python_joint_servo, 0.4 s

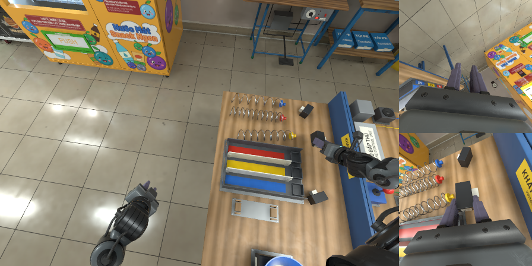R joints -20 93 -67 96 39 -22 -55, 247 -663 113, 63 -32 -71, -61 -77 -20, 35. L joints -1 24 -35 119 -24 -67 -11, 418 66 168, 52 -25 -82, 85 25 46, 24. Torso joints 614. Base. Camera 215 -30 886, 39 -22 -90, -49 -87 0
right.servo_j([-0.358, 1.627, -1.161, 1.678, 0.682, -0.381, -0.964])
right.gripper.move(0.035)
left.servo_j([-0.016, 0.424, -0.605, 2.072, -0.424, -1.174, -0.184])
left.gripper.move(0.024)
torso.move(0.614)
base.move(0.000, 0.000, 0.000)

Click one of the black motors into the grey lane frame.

right.servo_j([-0.331, 1.757, -1.208, 1.849, 0.684, -0.463, -0.390])
right.gripper.move(0.022)
